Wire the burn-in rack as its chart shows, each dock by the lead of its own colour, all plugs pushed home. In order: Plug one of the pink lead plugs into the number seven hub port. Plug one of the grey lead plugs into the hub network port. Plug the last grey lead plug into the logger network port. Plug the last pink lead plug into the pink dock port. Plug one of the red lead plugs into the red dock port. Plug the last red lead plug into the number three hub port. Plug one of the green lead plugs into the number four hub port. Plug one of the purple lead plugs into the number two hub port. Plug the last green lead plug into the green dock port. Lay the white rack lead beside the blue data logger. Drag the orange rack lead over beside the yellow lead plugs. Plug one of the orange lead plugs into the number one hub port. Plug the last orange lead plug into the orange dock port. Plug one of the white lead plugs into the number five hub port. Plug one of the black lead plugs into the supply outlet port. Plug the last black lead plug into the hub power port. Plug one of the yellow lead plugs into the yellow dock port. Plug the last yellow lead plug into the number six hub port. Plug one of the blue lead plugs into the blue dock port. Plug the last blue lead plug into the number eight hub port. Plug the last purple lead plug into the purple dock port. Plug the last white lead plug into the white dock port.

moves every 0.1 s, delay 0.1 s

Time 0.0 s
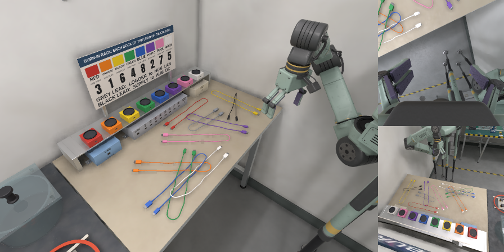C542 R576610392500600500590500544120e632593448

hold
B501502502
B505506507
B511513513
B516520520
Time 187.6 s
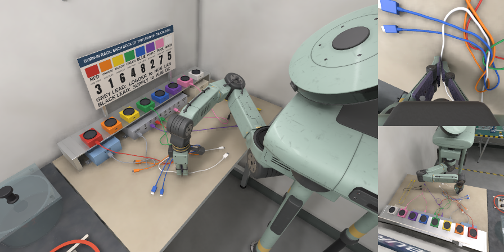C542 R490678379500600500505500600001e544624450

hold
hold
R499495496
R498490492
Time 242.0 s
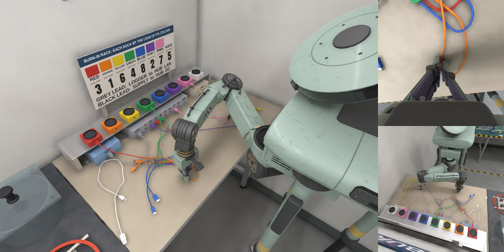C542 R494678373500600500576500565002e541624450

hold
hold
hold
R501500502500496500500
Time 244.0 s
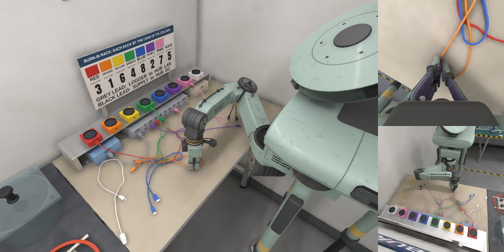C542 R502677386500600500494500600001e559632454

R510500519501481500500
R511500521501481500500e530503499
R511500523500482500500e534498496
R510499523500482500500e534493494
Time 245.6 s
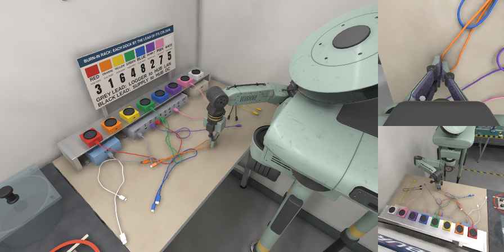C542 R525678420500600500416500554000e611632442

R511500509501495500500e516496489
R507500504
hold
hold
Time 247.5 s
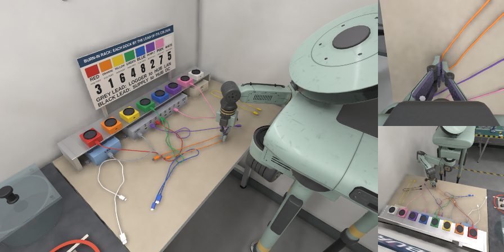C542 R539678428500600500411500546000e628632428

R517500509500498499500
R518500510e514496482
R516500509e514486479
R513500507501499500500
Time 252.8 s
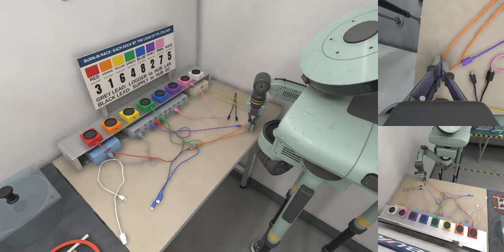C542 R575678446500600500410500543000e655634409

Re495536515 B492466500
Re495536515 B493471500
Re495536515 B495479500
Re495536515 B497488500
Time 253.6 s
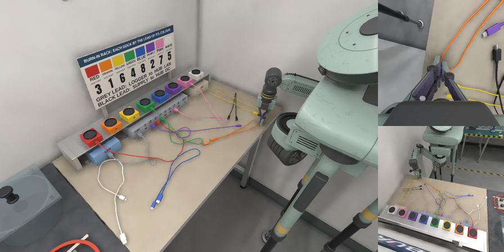C542 R589678456500600500410500543000e670634419

Re495536516
Re495536516
Re495536515
Re495536515
Re495537516
Re495537516
R500500500
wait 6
R500500500500496500500
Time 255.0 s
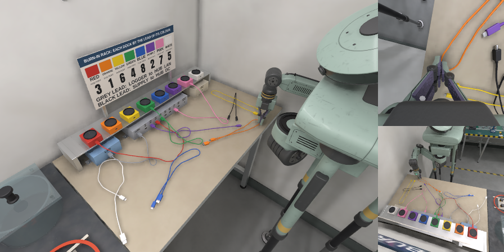C542 R589678456500600500410499543000e670634419

R500500500500492500500
R500500500500487500500
R500500500500484500500e500497499
R500500500500482500500
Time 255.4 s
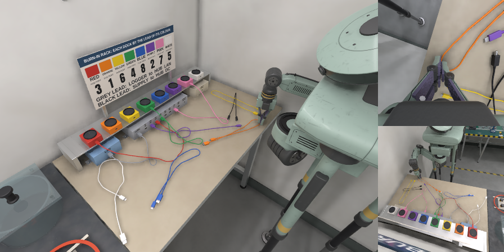C542 R590678456500600500405499530000e670636420

R501500500500482500500e499500500
R501500500500482500500
R501500500500482500500e499497499
R500500500500483500500
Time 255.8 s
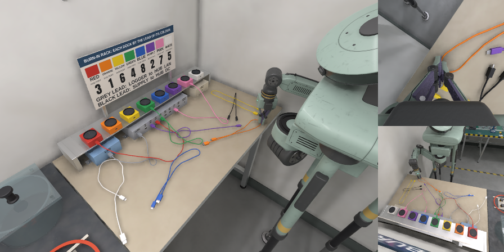C542 R590678456500600500400500504000e670636419

R500500500500483500500
R500501500500482500500e499504502
R500501500500482500500e501496498
R501500499500482500500
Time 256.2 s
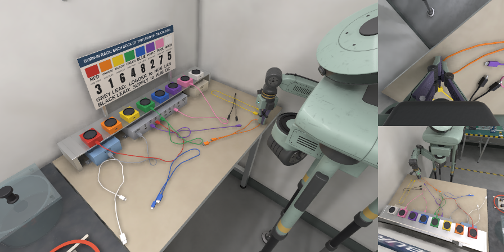C542 R590678456500600500402500478000e670637420

R501500499500483500500
R501500500500482500500e499506502
R500500500500483500500
R500500500500486500500e499498500
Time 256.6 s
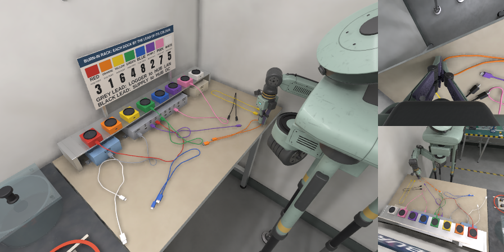C542 R590678456500600500411500454000e670638420

R500500500500491500500e500493498
R500500500500495499500
hold
R500501500500500500500
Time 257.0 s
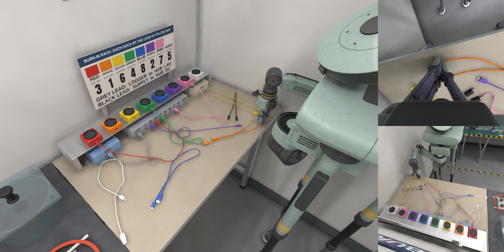C542 R590677456500600500417500444000e670636419

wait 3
R500500500
hold
hold
R500500500500500500514
hold
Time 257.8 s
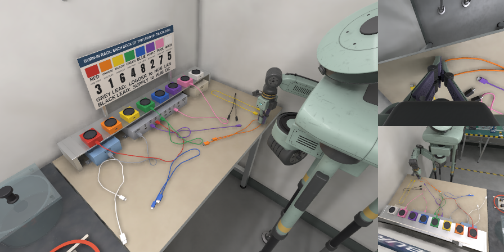C542 R590677456500600500417500444000e670636419

hold
hold
hold
hold
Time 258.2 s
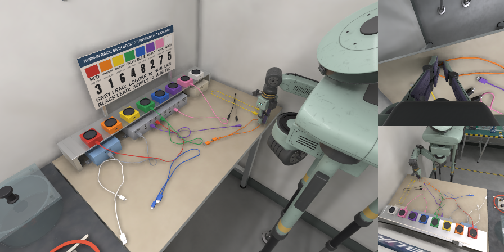C542 R590677456500600500417500444012e670636419

R500492500
R498482499500501500500e498486500
R489478496500507500500e494464500
R478481493500514500500e488455504
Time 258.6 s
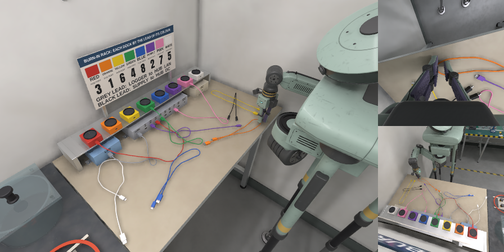C542 R590674456500600500417500444014e670634420

R471488490500517500500
R470495489500518500512e483473514
R470498489500518501500
R469498488500519501500
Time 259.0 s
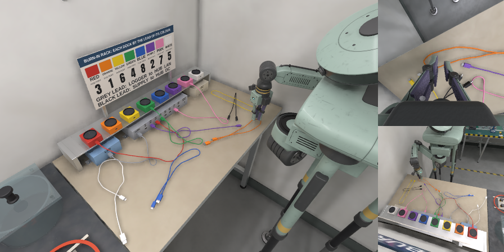C542 R579668452501600500407501464014e664618423

R469498490500518501500e479487524
R470498491499518501500e478493527
R470499492499518501500e477500530
R471499491500518500500e475507531
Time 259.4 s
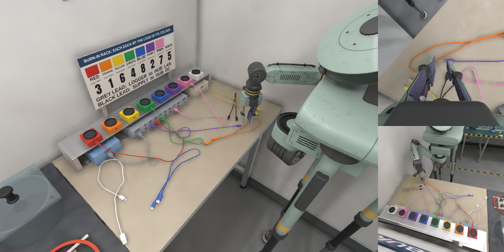C542 R566667448500600500400500490026e655611433

R471498488500519500500e473505529
R472497487500519500500e473501525
R472498486500519501500e472498524
R472501485500518501500e471501523
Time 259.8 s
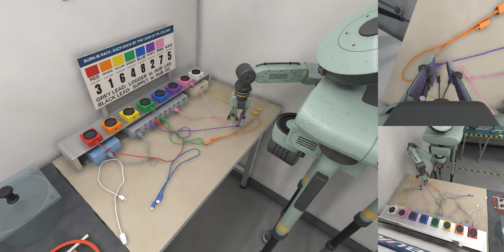C542 R554666444501600500401501517026e644612445

R474502484500518500500e470500521
R476502483500518500500e470502519
R477502483500519501500e471501517
R479503483500518501500e472502516
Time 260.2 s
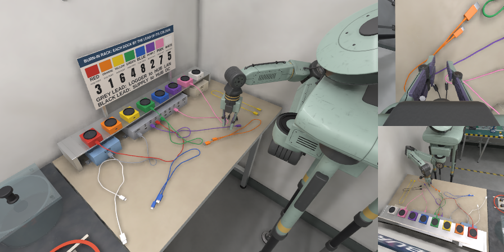C542 R542667437500600500410500543026e631611454

R478502482500518500500e469503515
R478502482500518500500e467504514
R477503482500519500500e466503513
R478504483500519501500e467504512
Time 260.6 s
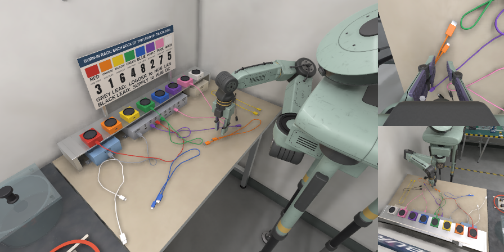C542 R534668431500600501422500563026e617612461

R477504482500519501500e465504511
R477503483499518500500
R482505487499513500500e475497503
R490507491500508501500e484503503
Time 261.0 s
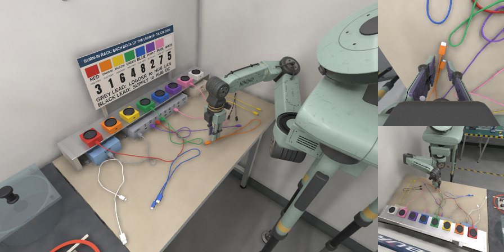C542 R523669422500600500444500583026e603612465

R496505496500504501500
hold
hold
hold
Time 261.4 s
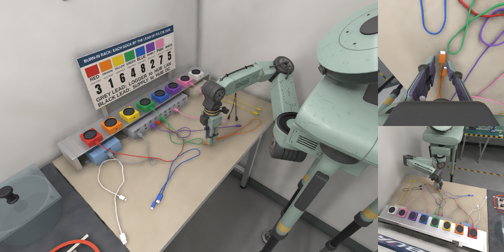C542 R521671420500600500451500587026e598613466

hold
hold
R499500500
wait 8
R501502500500502500500
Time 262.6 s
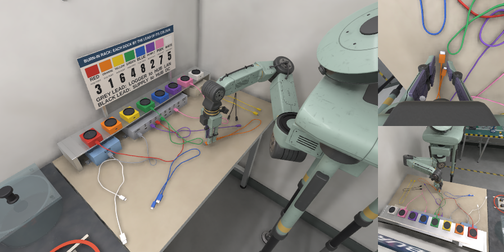C542 R520671420500600500451500587026e598613466

R502504502500503500500
R504506503500505500500
R504508504500505500500
R503510504500504500500
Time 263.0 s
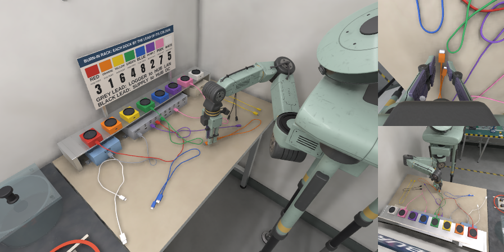C542 R522673421500600500456500590026e599613466

R502510502
R501508501500501500500
R500505500
hold
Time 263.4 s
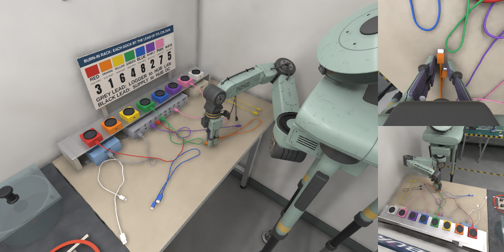C542 R522677422500600500458500591026e601615467

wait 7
R500500500500500500482
hold
hold
hold
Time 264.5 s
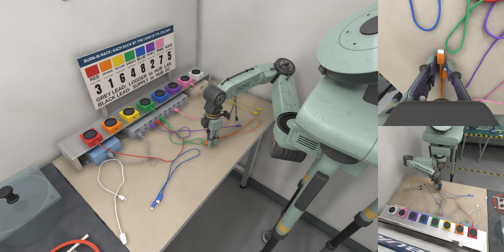C542 R522677422500600500458500591018e601615467

hold
hold
hold
hold
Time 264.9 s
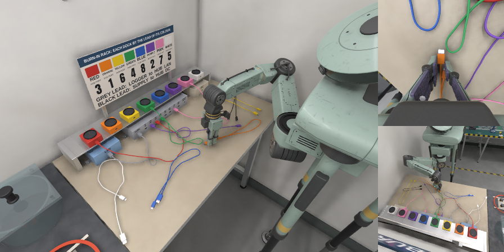C542 R522677422500600500458500591015e601615467

hold
hold
R497492498
R494483496
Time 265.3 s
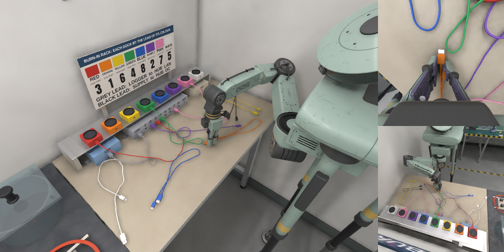C542 R522677422500600500458500591015e601615467

R486478490500502500500e478499501
R478481484500503500500e465501502
R471486479500504500500
R469490476500505500500e454496497
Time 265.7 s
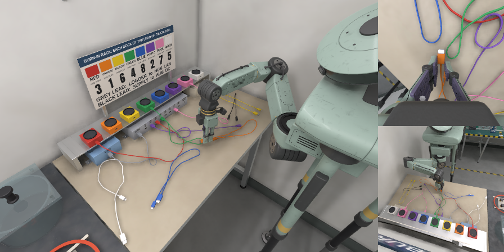C542 R515669417500600500461500592015e592614467

R470492475500505500500e453503497
R470493475500505501500
R471493477500505501500
R471493478500505501500
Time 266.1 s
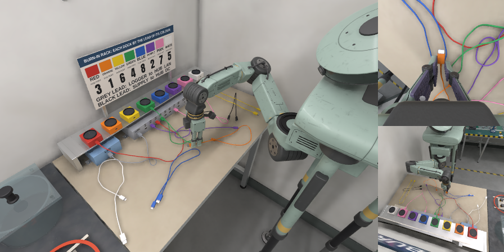C542 R504666408501600500467500594015e573613465

R468493481500508500500e461501488
R466493485500512500500e463505489
R468495493500515501500
R473498501500517501500
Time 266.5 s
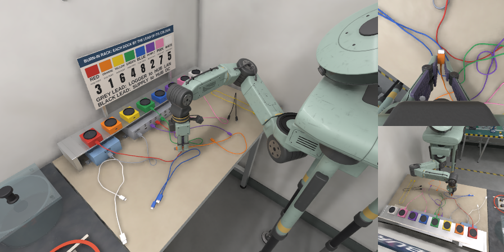C542 R488662400501600500482500598015e557612460

R477500506500518501500
R479501510500518501500
R482501511500518501500
R483501512500518500500e494503498
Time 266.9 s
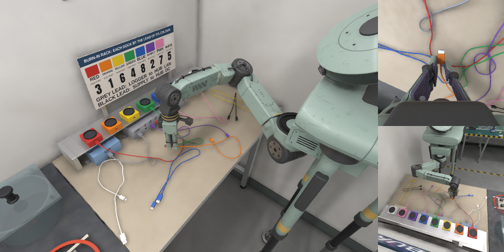C542 R480662402500600500504500600015e551611457

R483501512500518500500e491510500
R482502512500518500500
R482503514501518501500
R481505517501518501500
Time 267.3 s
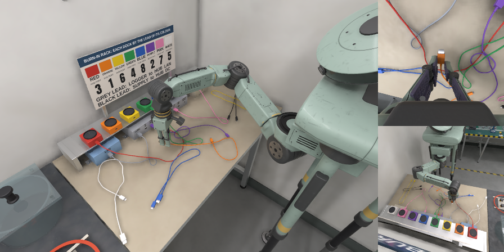C542 R473663407501600500530500595015e547613456

R479506521500517500500
R477508525500516500500
R479511528500513501500
R481513529500510501500e497506500
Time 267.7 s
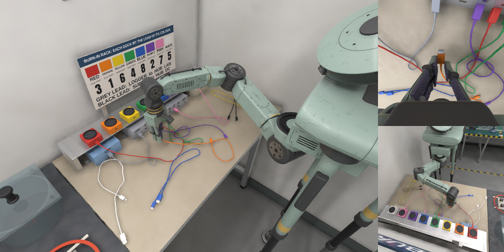C542 R463666418501600500556500583015e544615455

R481513530500507501500
R480512530501506500500
R482509524
R487504515501501501500
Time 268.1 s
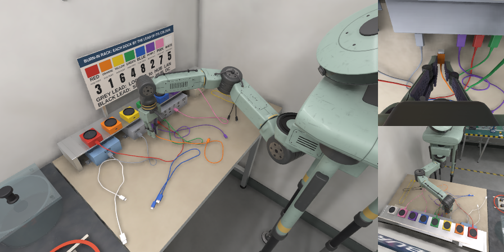C542 R455671430501600500564500577015e541619455

R491501509
R495501506
R497501504
R498500503
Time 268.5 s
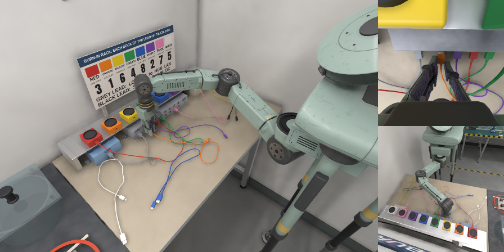C542 R451672434500600500564500576015e539621454

R499500501
hold
hold
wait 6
R499500501
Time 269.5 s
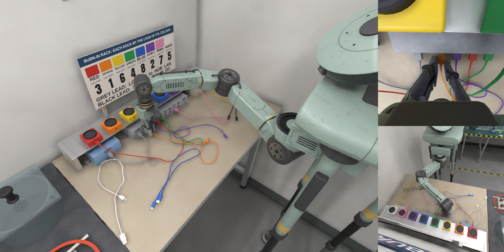C542 R451672434500600500564500577015e539621454

R499500502
R499500502
R498501502e499497499
R498501502
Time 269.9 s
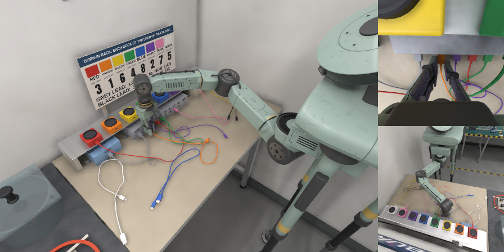C542 R451672435500600500564500577015e539621454

R498501502
R498501503
R497501503
hold
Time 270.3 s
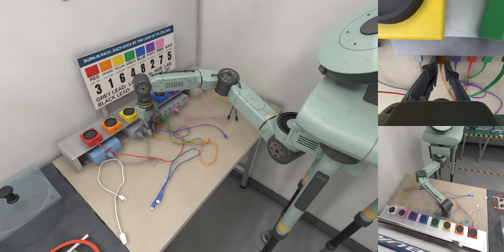C542 R450672435500600500564500577015e538620453

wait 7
R497501503
R496501503
R496501503
R496501504
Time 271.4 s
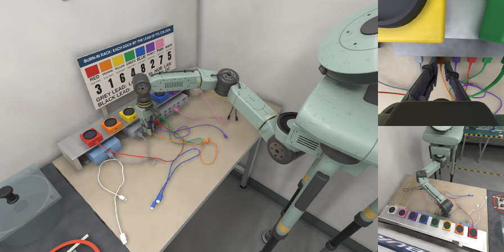C542 R450672435501600500564500577015e538620453

R496501503
hold
hold
R497501503
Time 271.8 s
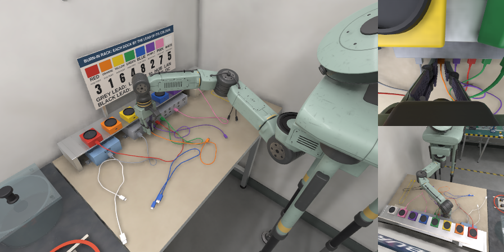C542 R449672436501600500564500577015e537620453

hold
R496501504
R495501504
R495501505
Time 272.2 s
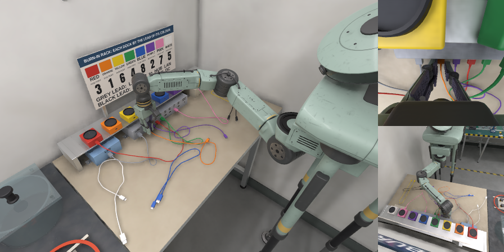C542 R449672436501600500564500577015e537621452

R494502505
hold
R494502505
hold
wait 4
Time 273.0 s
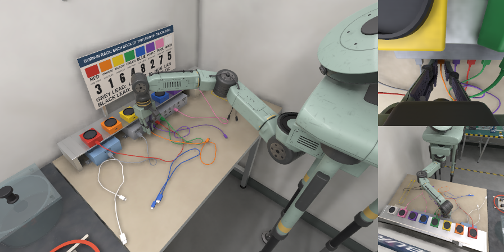C542 R449672436502600499564500577015e536621452

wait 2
R495502504
R497502503
R498502502
R499502502
R501501501
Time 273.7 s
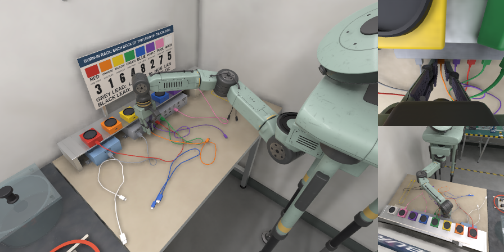C542 R449672436500600500564500577015e537621453

R502501500
hold
hold
hold
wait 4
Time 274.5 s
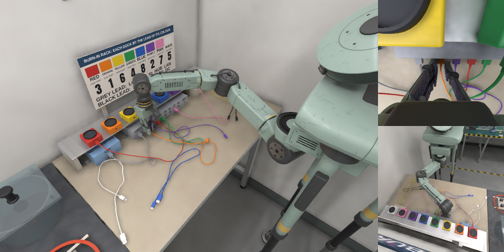C542 R449672436499600500564500577015e538621453

R502501500500500499514
R502501500500501499507
hold
hold
hold
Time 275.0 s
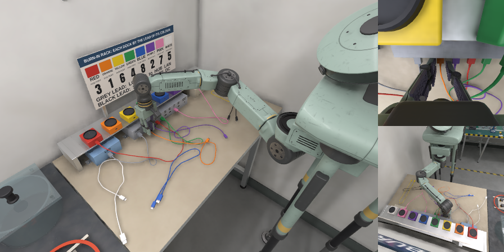C542 R450672436500600500565500576022e538621453

hold
R500494500
R501489500
R502484499
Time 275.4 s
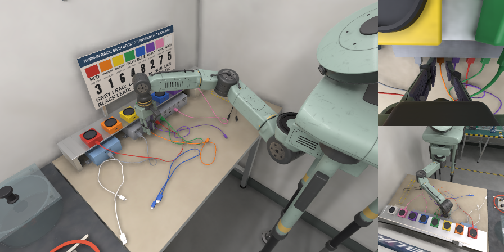C542 R450671436500600500565500576022e538620453

R502482498e502489497
R502484498
R502489498
R501495499
